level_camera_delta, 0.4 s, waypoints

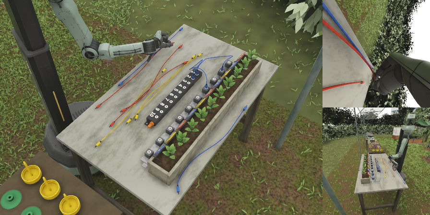R 58 1395 1667, 78 52 34, -39 -2 92, 0, tips 19 44 148, 21 71 150, 8 54 77, -14 51 69. Base. Camera 2270, 0 77 63, 100 0 0

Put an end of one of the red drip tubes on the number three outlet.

R501484471498554503500t501512497i502488497m500500500r500500500 B500500500
